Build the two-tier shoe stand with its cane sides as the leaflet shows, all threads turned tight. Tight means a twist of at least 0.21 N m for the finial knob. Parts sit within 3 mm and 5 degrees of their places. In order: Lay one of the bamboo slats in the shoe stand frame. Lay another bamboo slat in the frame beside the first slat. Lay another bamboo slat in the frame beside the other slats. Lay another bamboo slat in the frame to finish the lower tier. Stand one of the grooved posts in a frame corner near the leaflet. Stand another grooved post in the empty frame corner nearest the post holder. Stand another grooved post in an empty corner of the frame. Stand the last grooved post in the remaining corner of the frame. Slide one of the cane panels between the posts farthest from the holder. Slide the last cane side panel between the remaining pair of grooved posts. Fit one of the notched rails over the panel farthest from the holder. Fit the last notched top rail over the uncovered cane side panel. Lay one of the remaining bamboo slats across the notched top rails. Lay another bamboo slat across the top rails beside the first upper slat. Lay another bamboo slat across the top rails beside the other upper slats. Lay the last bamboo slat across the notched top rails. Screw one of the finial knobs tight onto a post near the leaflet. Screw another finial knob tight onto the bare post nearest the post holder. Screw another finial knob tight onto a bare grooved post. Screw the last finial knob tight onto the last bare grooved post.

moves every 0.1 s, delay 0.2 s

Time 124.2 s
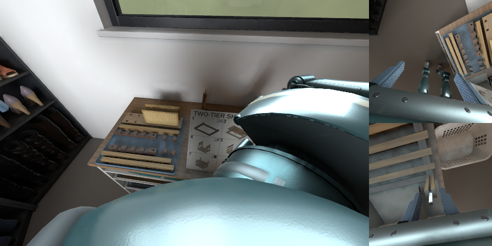C547 R606608352501600500599499485040e614532281 L384548294500600500575500566110e387503220 E458547

R451476510499484500500e497500518
R442492513500482500500
R438499514500481500500
R438500513500480501500
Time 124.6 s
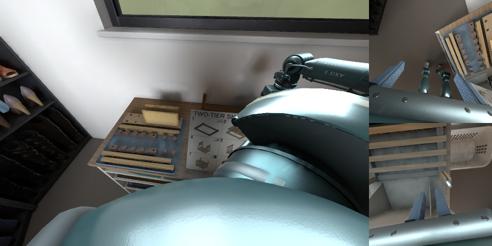C547 R587596356501600500600499506022e613530287 L384548294500600499575500566110e387503220 E458547

R438501512500480501500
R438501513500481500500
R438500513500481500500
R438500513500480501500
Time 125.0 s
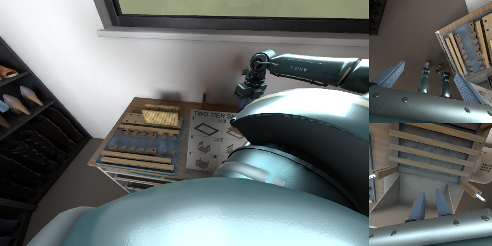C547 R560596362501600500594499535022e607532305 L384548294500600500575500566110e387503220 E458547

R439500513500480501500
R439500513500481500500
R439503513501481500500
R439508513501481501500
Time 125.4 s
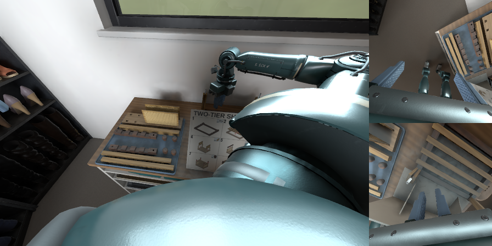C547 R533596368501600499580500561022e594538325 L384548294500600500575500566110e387503220 E458547

R440513513500481501500e454511534
R441516513500481500500
R441517514501481500500
R441519512501482501500
